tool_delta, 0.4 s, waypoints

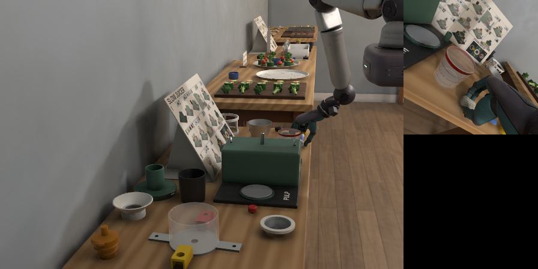R 353 585 1707, -14 99 9, -95 -16 26, 18, tips 15 29 124, 24 63 125, 7 62 125, -10 40 62, -21 39 56. Base. Camera 603, -1 30 95, 100 3 0

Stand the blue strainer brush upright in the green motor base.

R506521429497507505485t501512498i499493498m499493498r500500496l500500497 B500500500
